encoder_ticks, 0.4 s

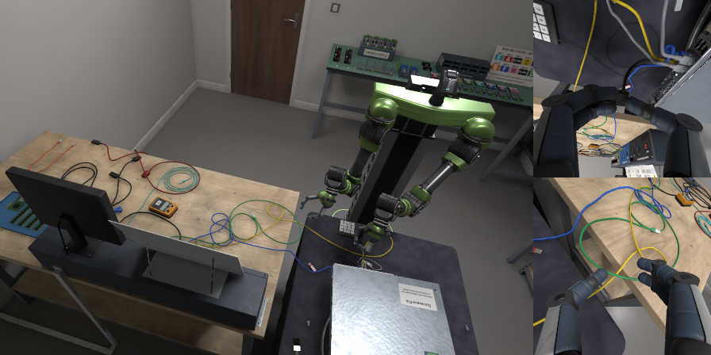R joints 30 3 141 18 -102 80, 472 -466 939, 44 -67 -59, -55 -73 42, 41, tips 0 -29 146, 12 29 147, -12 30 147. L joints -40 47 83 -20 -90 -128, 617 -220 972, 7 -34 -94, 98 21 -1, 8, tips 0 12 127, 12 -13 130, -12 -14 131. Torso joints 479. Base. Camera 1466 -523 2107, -70 -11 -70, -24 97 8
2386,2081,3648,2250,888,2954,41,0,-29,146,12,29,147,-12,30,147,1593,2582,2990,1822,1027,595,8,0,12,127,12,-13,130,-12,-14,131,479,0,0,2048

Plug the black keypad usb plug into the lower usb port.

2102,2086,3591,1753,887,3013,20,0,-18,146,12,18,146,-12,18,146,1657,2550,3174,1951,1044,650,0,0,2,122,12,-4,126,-12,-4,126,479,0,0,2048
